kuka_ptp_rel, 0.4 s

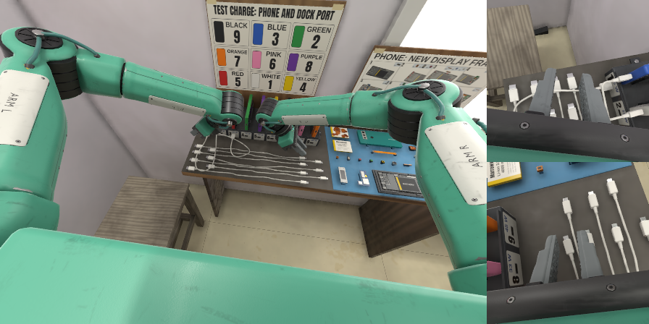R joints 88 8 -118 72 -99 103 -20, 629 -147 61, -5 -69 -72, -100 8 0, 22. L joints 97 28 -118 103 -115 102 -35, 606 242 139, 25 66 -71, 93 -36 0, 28. Torso joints 649. Base. Camera 130 11 630, 58 8 -81, 14 -99 0

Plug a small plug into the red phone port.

R: PTP_REL {A1 -1.65, A2 -1.17, A3 -0.97, A4 -2.87, A5 -0.59, A6 -0.70, A7 -0.40}
L: PTP_REL {A1 -1.35, A2 -0.37, A3 -0.60, A4 -0.79, A5 -1.02, A6 -0.88, A7 0.55}
